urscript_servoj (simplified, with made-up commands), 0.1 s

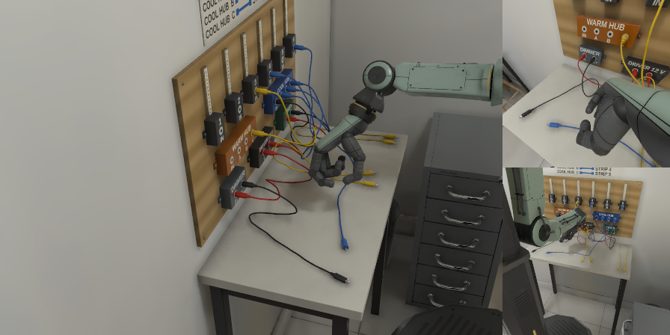R joints -15 -14 98 33 -67 -14, 343 221 95, -42 31 -85, 82 52 -21, 7, tips 22 38 129, 23 76 131, 8 52 90, -14 48 80. Torso joints 820. Base. Camera -223 1052 780, 61 -59 -53, -72 -69 -6
servoj([-0.2591, -0.2422, 1.7098, 0.5765, -1.1754, -0.2359])
rq_move(239)
set_thumb([0.022, 0.038, 0.129])
set_index([0.023, 0.076, 0.131])
set_middle([0.008, 0.052, 0.090])
set_ring([-0.014, 0.048, 0.080])
set_torso([0.820])
set_base([0.000, 0.000, 0.0000])

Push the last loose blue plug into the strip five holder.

servoj([-0.3586, -0.2409, 1.6133, 0.6752, -1.0626, -0.4860])
rq_move(238)
